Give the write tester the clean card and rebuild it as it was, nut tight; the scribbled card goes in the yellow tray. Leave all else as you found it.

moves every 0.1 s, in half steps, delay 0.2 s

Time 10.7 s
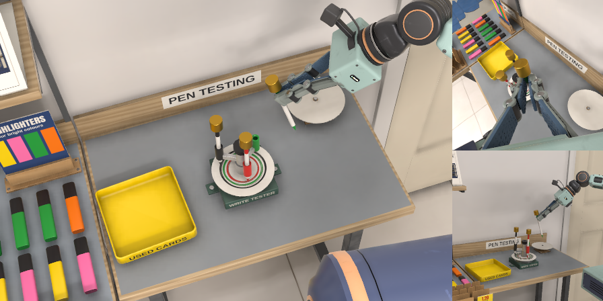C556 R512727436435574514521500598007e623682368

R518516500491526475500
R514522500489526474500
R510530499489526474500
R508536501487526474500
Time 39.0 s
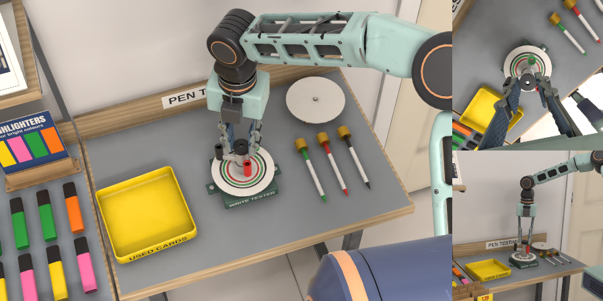C556 R489754428500600500600500491029e558653382

R502500500500398500500e524526517
R502500500500396500500
R502500500500396500500e522530519
R502500500500396500500
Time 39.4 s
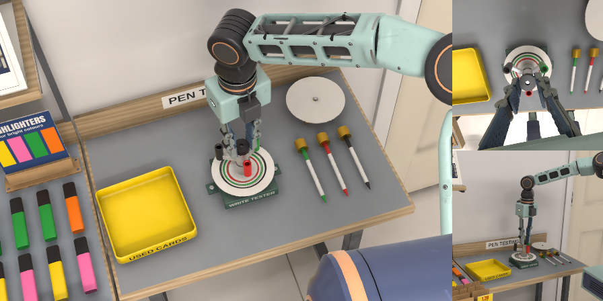C556 R489754428500600500578500563029e562659386

R502500500500398500500
R502500500500396500500e516528516
R502498500500396500500
R502498500500396500500e514530514
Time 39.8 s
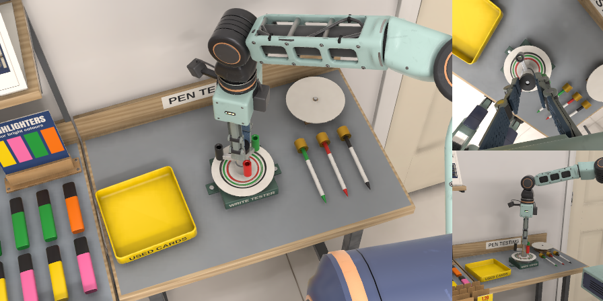C556 R489754428500600500510500600029e566665390

R502498500502398500500
R502500500500398500500e511528512
R502500500500396500500
R502498500502396500500e511526512
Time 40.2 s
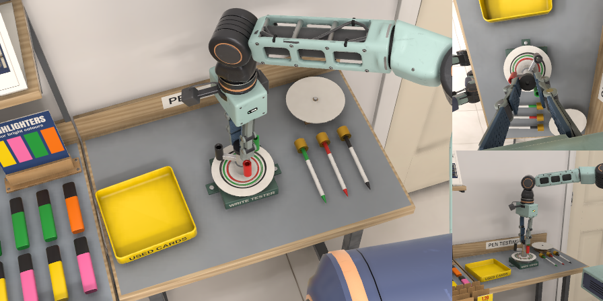C556 R489754428500600500437500578029e568671393

R502498500502398500500
R502498500500396500500
R502498500500396500500e507526509
R502498500500396500500
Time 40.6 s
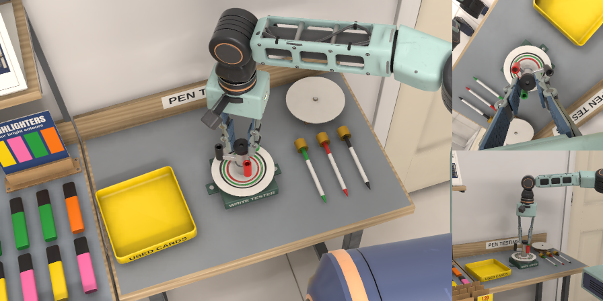C556 R489754428500600500401500510029e570676395

R502498500500396500500e505526509
R502498500500398500500
R502498500500398500500
R502498500500404500500e505520505
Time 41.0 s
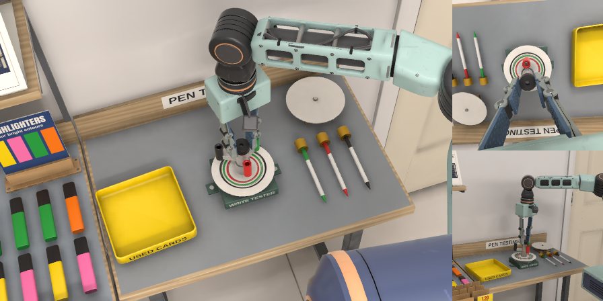C556 R489754428500600500422500437029e571682397

R502498500500440500500
R502500500500478500500
hold
hold
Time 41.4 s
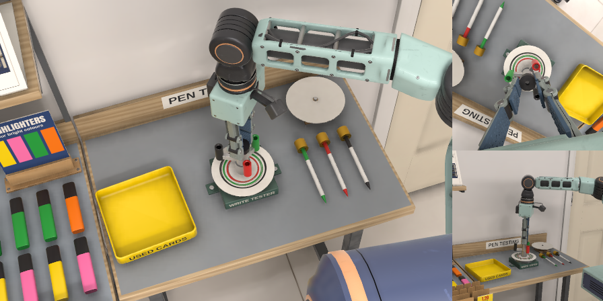C556 R489754428500600500459500409029e571685397

R502500500500500500513
hold
hold
R498500500
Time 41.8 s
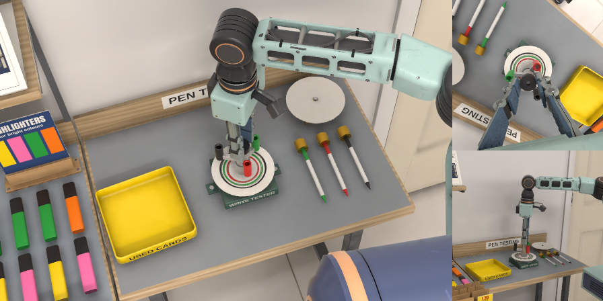C556 R490754428500600500459500409042e572684397

R498500500500508500500
R498500500500548500500
R498500500500590500500e499484496
R500498500500606500500
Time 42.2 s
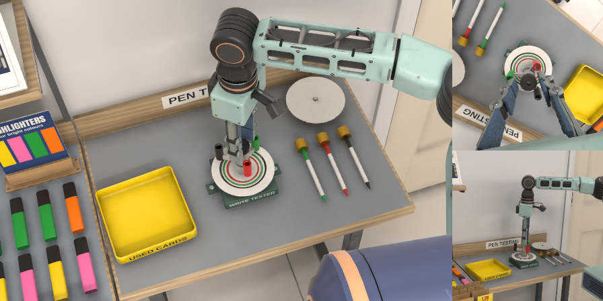C556 R489754428500600500445500416042e571683397

R500500500500610500500e499478492
R500500500500610502500
R500500498500610500500e497476492
R500498500500610500500
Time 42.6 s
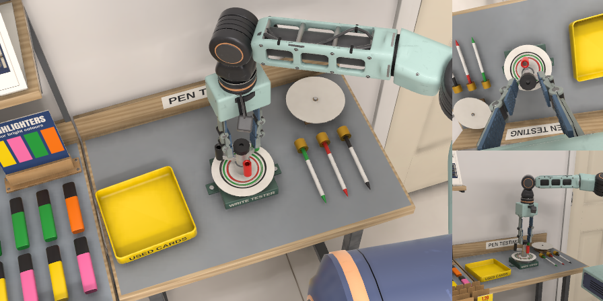C556 R489754428500600500402500483042e571678395

R498500500500610500500e493474489
R500500500500610500500
R500500500500610500500e493474489
R500498500500610500500
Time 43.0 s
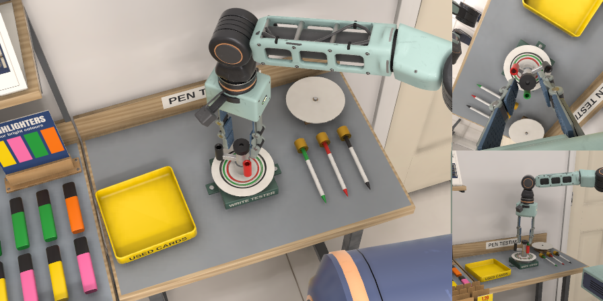C556 R489754428500600500421500562042e569672393

R500500500500610502500e492474487
R500500500500610502500
R502500500498610500500e488472486
R500500500498610500500
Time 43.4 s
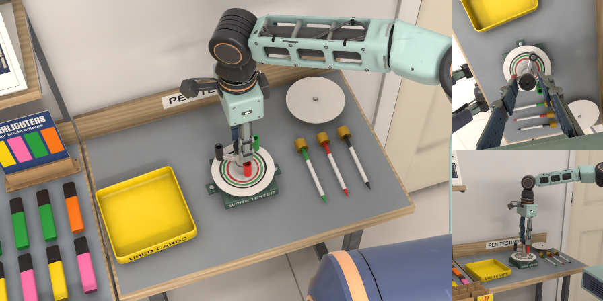C556 R489754428500600500493500600042e567666390

R500500500500610500500e484472486
R500498500500610500500
R498500500500610500500e482474481
R500500500500612500500
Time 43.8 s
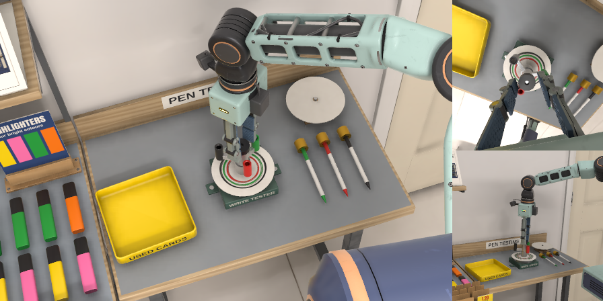C556 R489754428500600500569500572042e563660387

R500500500500610500500e480474481
R500498500500608500500
R500500500500608500500e480476483
R500500500500610500500
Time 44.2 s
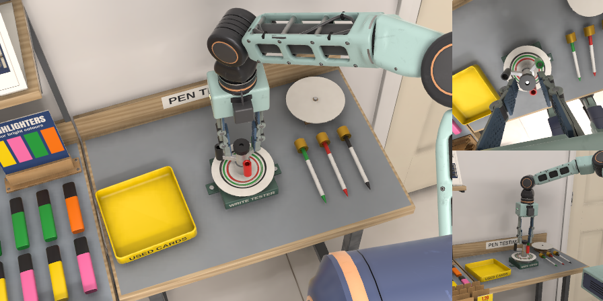C556 R489754428500600500600500496042e558654383

R500500500500610500500
R500498500500608500500e479480479
R500500500500610500500
R500500500500612500500
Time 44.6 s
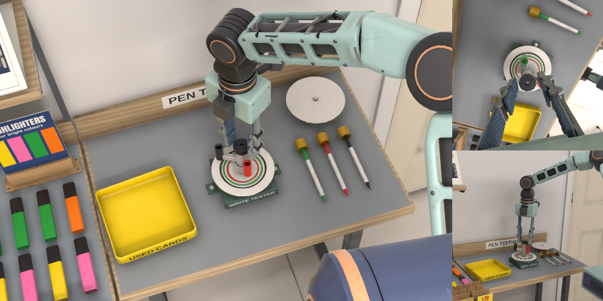C556 R489753428500600500565500424042e553649378

R498498500500610500500e476482481
R500500500500608500500
R502502500500602500500
R498500500500564500500
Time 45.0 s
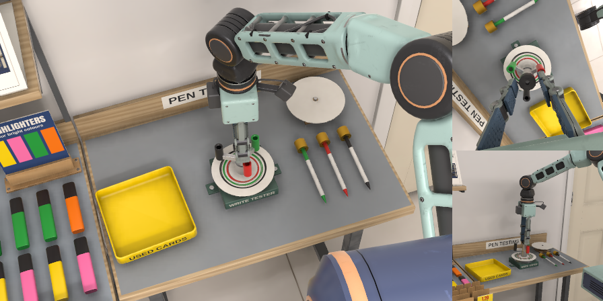C556 R489754428500600500486500401042e547645374

R500498500500522500500
hold
R502500500500500500476
hold
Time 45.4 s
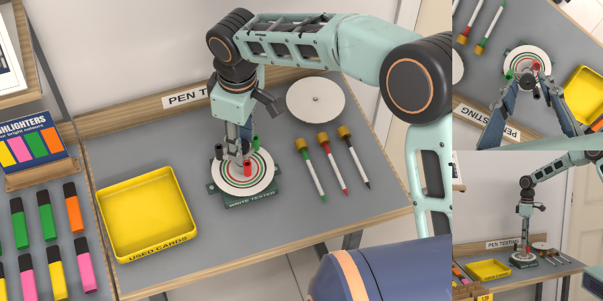C556 R489753428500600500459500409042e545644373

hold
hold
hold
hold
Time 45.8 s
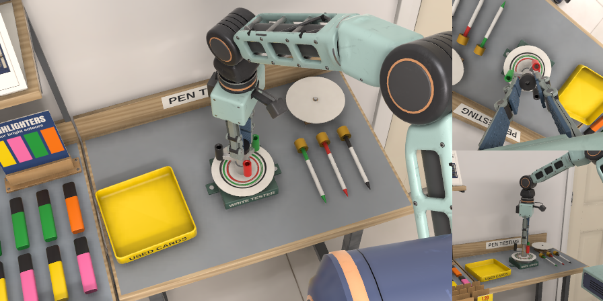C556 R489753428500600500459500409029e545644372

R500500500502492500500e507504505
R500500500502452500500
R500500500500412500500
R500500500500394500500
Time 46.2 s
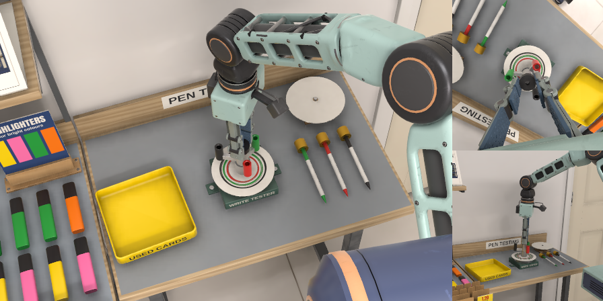C556 R489753428500600500473500404029e547645374

R500500500502390500500e530516520
R500500500502388500500
R500502500500390500500
R500502500500390500500e528520520
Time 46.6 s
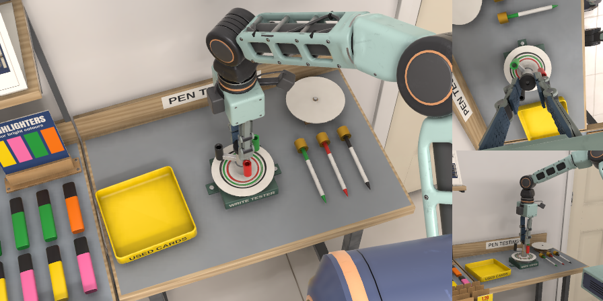C556 R489753428500600500552500415029e552648378

R500502500500392500500
R500500500500390500500
R500500500500390502500e528526520
R502500500500390502500
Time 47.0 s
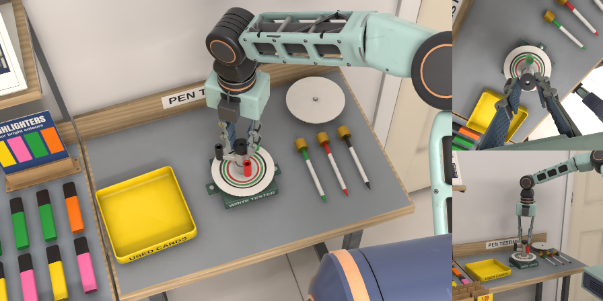C556 R489753428501600500598499481029e557653382

R502500500500390500500e526528520
R502500500500390500500
R502500500500390502500e524530519
R502500500500390500500
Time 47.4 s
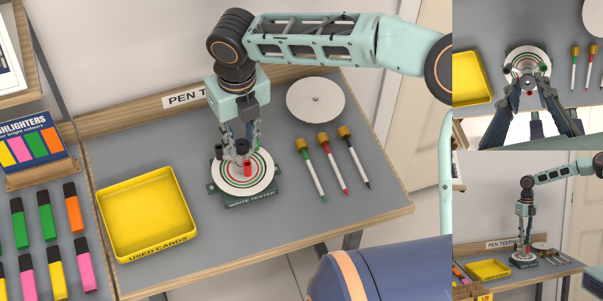C556 R489753428500600500579500561029e562659386

R502500500500390500500e518530517
R502500500500390500500
R502500500500390500500e516530516
R502500500500388500500
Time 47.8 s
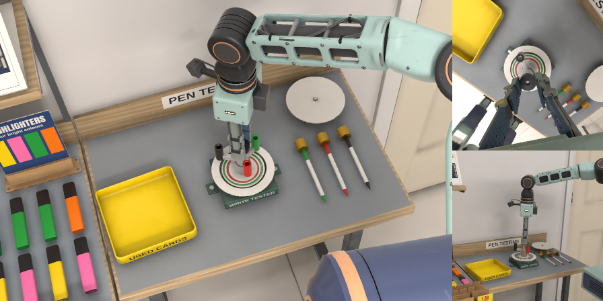C556 R489753428500600500509500600029e566665390

R502500500500390500500e512530514
R502500500500392500500
R502500500500390500500e510532514
R502500500500390500500
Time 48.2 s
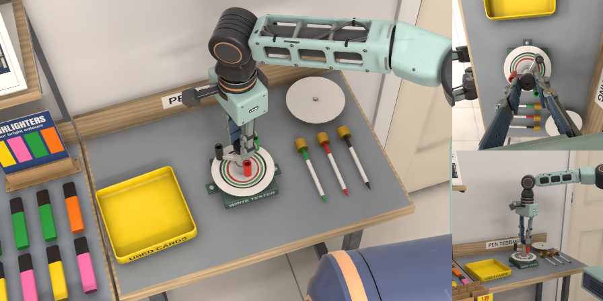C556 R489753428500600500431500573029e569672393

R502500502500388500500
R502500502502390500500e507526509
R502500502502390500500
R502500502500390500500e505526509
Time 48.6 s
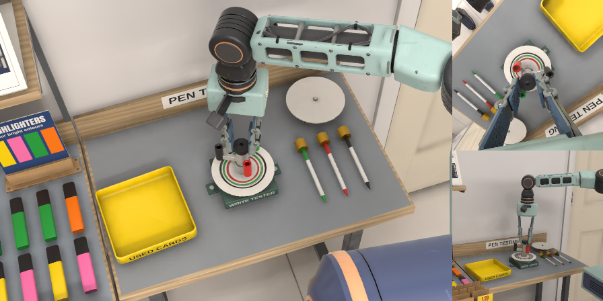C556 R489753428500600500400500498029e571678395

R502500502500390500500
R502500502502390500500e503524508
R502500500502398500500
R502500502500436500500
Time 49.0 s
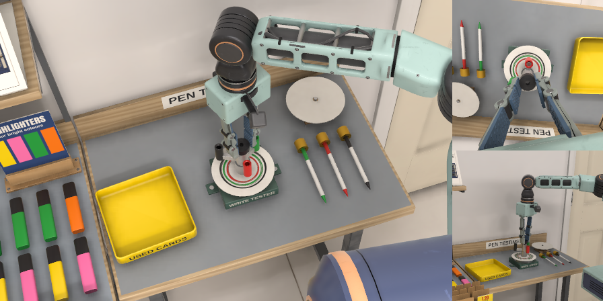C556 R489753428500600500435500424029e571683397

hold
hold
hold
R502500500500500500513
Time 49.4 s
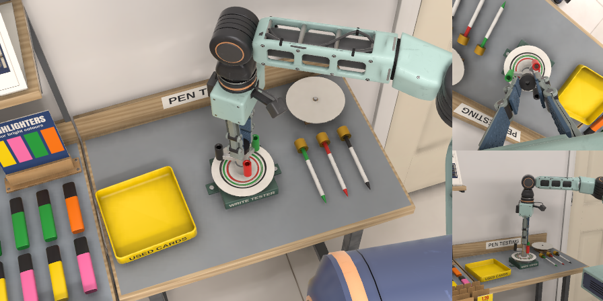C556 R489753428500600500459500409029e571684397

hold
hold
R498502500
R498502500500526500500
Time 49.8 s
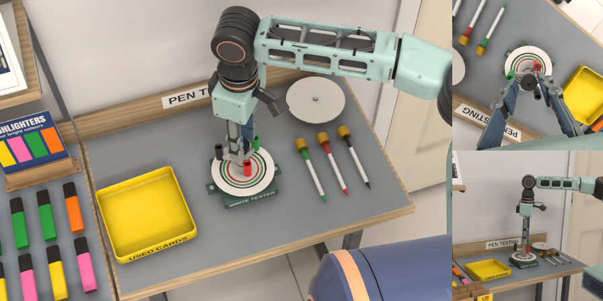C556 R490753428500600500459500409042e572684397

R498500500500570500500e498492498
R498498498500600500500
R498500500500608500500e497478494
R500500500500610500500
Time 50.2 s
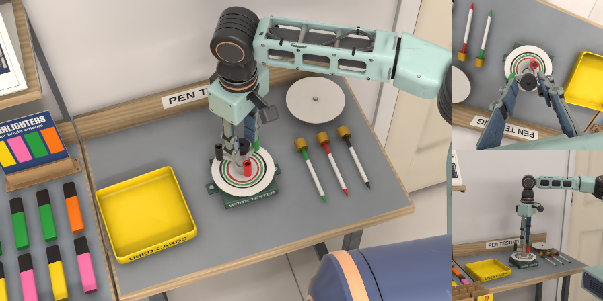C556 R489753428500600500423500436042e571682397

R500500500500610500500e497476492
R500500500500610500500
R500500500500612500500e495478491
R500500500500610500500
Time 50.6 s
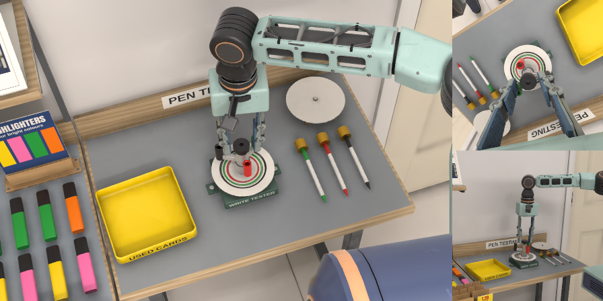C556 R489753428500600500401500514042e570676395

R500500500500610500500
R500498500500610500500e491472489
R500498500500610502500
R500500500500610502500e492474487
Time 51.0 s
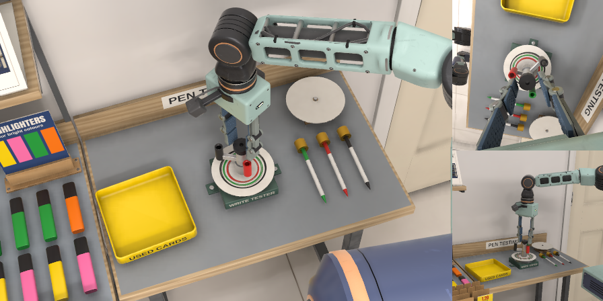C556 R489753428500600500444500583042e568670392

R500500498500610500500
R500500500498612500500e486472486
R500500500500610500500
R500500500500608500500e484472484
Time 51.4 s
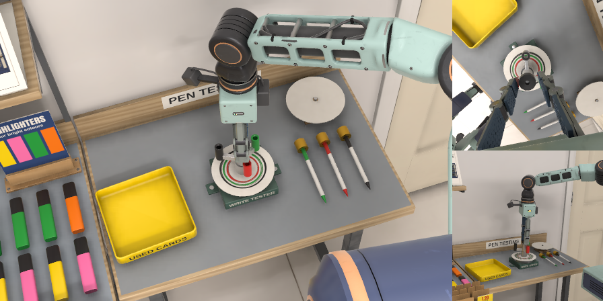C556 R489753428500600500525500597042e566664389

R498500500500610500500
R500500502500612500500e484476484
R500498500500610500500
R500500500500610502500
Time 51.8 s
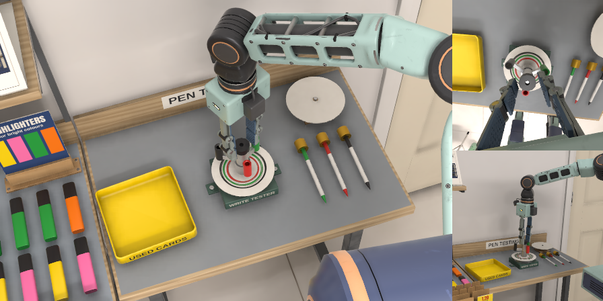C556 R489753428500600500588500547042e562658386

R500500500500610502500e480474481
R500500500500610500500
R500500500500610500500e478478481
R498498500500610500500
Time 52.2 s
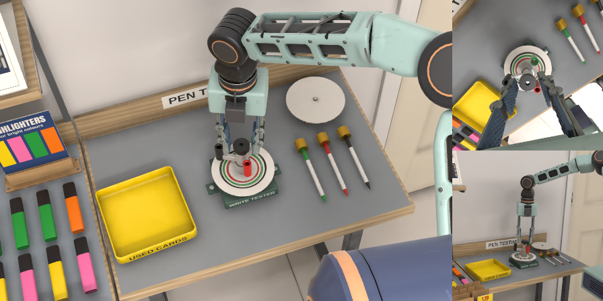C556 R489753428500600500594500466042e557652381

R502500500500610500500
R500500500500610500500e478482481
R500500498500608500500
R500500500500608500500
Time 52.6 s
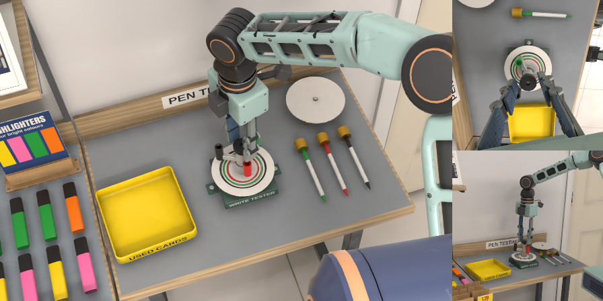C556 R489753428500600500537500407042e551648377

R500500500500610500500e476486483
R500500500500586500500
R500500500500540500500
hold
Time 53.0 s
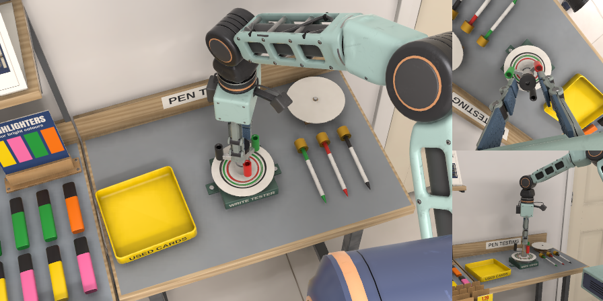C556 R489753428500600500463500407042e546645373

hold
R500500500500500500476
hold
hold
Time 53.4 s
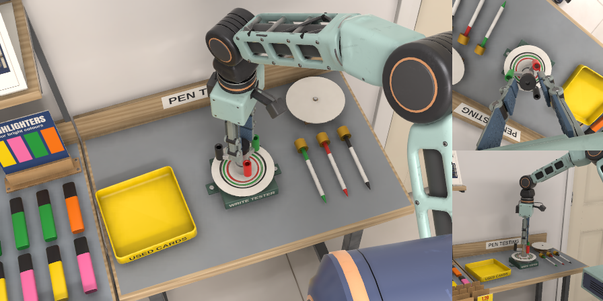C556 R489753428500600500459500409041e546645373

hold
hold
hold
R502500500500474500500
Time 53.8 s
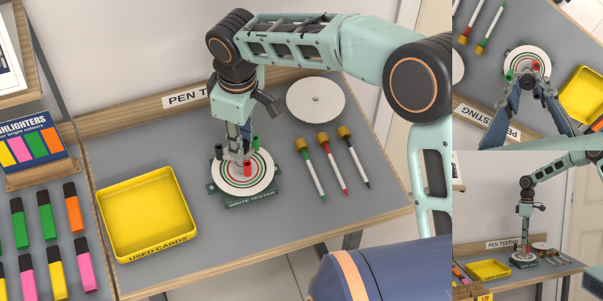C556 R489753428500600500459500409029e546645373

R502500500500430500500
R502500500500400500500e526514520
R502500500500390500500
R502500500500390500500
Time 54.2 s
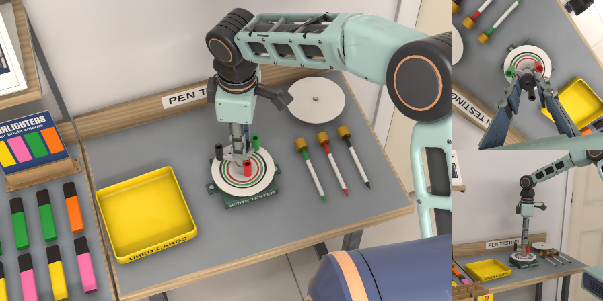C556 R489753428500600500503500400029e549646375

R502500500500390500500e527520522
R502500500500390500500
R502500500500390500500e527524522
R502500500500390500500
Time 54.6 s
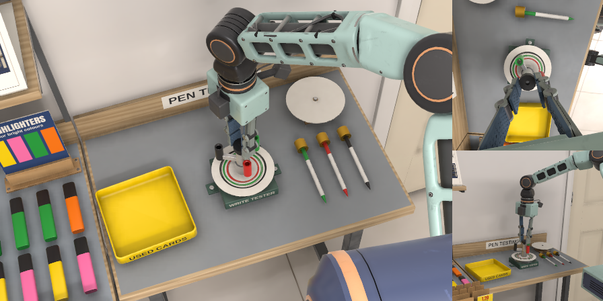C556 R489753428500600500569500427029e553649378

R502500500500390500500
R502500500500390500500e524526519
R502500500500390500500
R502500500500390500500e524530519
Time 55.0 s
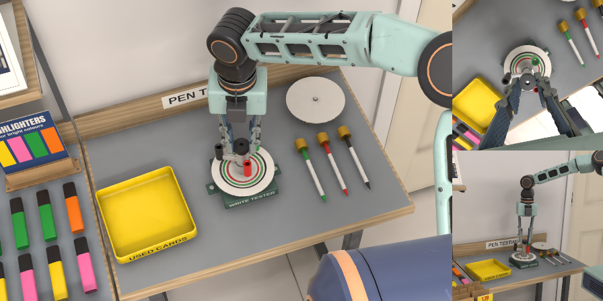C556 R489753428500600500599500513029e560655384

R502500500500390500500
R502500500500390500500e520530519
R500500500502390500500
R502500500500390500500e518530517
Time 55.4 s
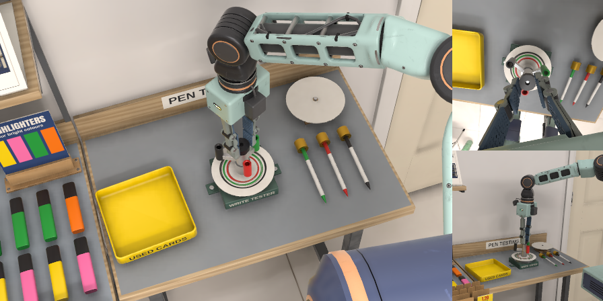C556 R489753428500600500565500576029e563660387

R500500500500388500500
R502500500500390500500e514530514
R502500500500392500500
R502500500500388500500e512530514
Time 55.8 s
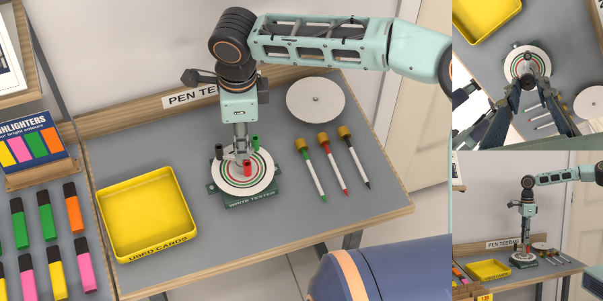C556 R489753428500600500477500597029e567668391

R502500500500390500500
R502500500500390500500e511528512
R502500500500390500500
R502500500500390500500e507526509
